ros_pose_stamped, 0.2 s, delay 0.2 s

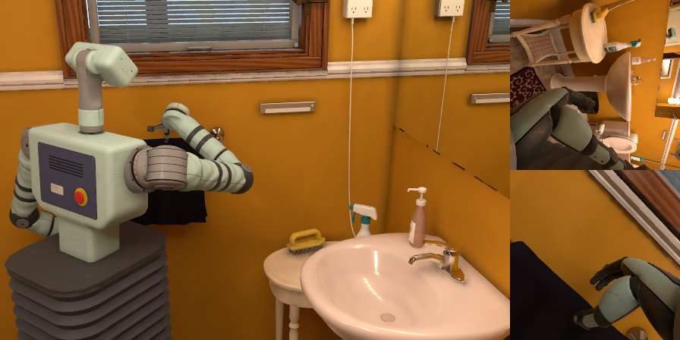R 444 131 1149, 29 42 -86, 60 62 51, 45, tips 13 10 105, 18 69 106, 3 67 105. L 258 46 816, -29 -87 41, -61 50 61, 81, tips 13 10 103, 18 -89 104, 3 -90 105. Camera -946 -1186 1700, 78 53 -34, 56 -83 0
right_pose: {position: {x: 0.4443, y: 0.1311, z: 1.1487}, orientation: {x: 0.351, y: 0.898, z: 0.258, w: 0.062}}
right_gripper: {position: 0.0453}
right_thumb: {thumb_x: 0.0130, thumb_y: 0.0100, thumb_z: 0.1048}
right_index: {index_x: 0.0177, index_y: 0.0686, index_z: 0.1058}
right_middle: {middle_x: 0.0035, middle_y: 0.0673, middle_z: 0.1054}
left_pose: {position: {x: 0.2576, y: 0.0458, z: 0.8159}, orientation: {x: 0.456, y: -0.299, z: 0.210, w: 0.812}}
left_gripper: {position: 0.0806}
left_thumb: {thumb_x: 0.0127, thumb_y: 0.0104, thumb_z: 0.1033}
left_index: {index_x: 0.0178, index_y: -0.0891, index_z: 0.1042}
left_middle: {middle_x: 0.0034, middle_y: -0.0895, middle_z: 0.1052}

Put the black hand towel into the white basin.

right_pose: {position: {x: 0.4568, y: 0.1404, z: 1.1260}, orientation: {x: 0.355, y: 0.897, z: 0.256, w: 0.060}}
right_gripper: {position: 0.0324}
right_thumb: {thumb_x: 0.0130, thumb_y: 0.0160, thumb_z: 0.1048}
right_index: {index_x: 0.0177, index_y: 0.0605, index_z: 0.1058}
right_middle: {middle_x: 0.0035, middle_y: 0.0595, middle_z: 0.1054}
left_pose: {position: {x: 0.2578, y: 0.0458, z: 0.8158}, orientation: {x: 0.456, y: -0.299, z: 0.211, w: 0.812}}
left_thumb: {thumb_x: 0.0127, thumb_y: 0.0102, thumb_z: 0.1033}
left_index: {index_x: 0.0178, index_y: -0.0890, index_z: 0.1043}
left_middle: {middle_x: 0.0034, middle_y: -0.0894, middle_z: 0.1053}
